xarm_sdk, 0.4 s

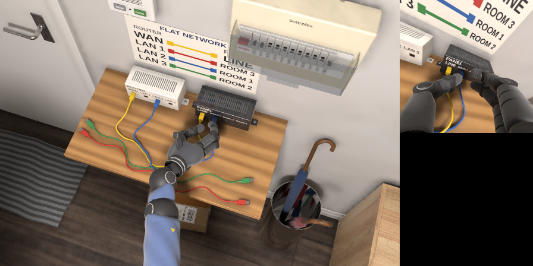R 632 -779 105, 78 -45 -43, -29 -88 38, 17, tips 0 -21 176, 15 19 178, -15 20 178. Base. Camera 34 -766 1432, 40 0 -91, 0 -100 0
arm.set_servo_cartesian([631.8, -779.3, 105.1, 138.0, -55.0, 17.8])
arm.set_gripper_position(97)
arm.move_thumb(0.0, -20.6, 176.4)
arm.move_index(15.2, 18.8, 178.0)
arm.move_middle(-15.2, 19.8, 178.2)
base.move(0.0, 0.0, 0.0)

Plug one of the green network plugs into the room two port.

arm.set_servo_cartesian([584.0, -808.8, 109.8, 142.1, -54.9, -1.9])
arm.move_thumb(0.0, -20.1, 176.5)
arm.move_index(15.2, 18.4, 178.2)
arm.move_middle(-15.2, 19.7, 178.3)
base.move(0.1, -0.1, 0.0)
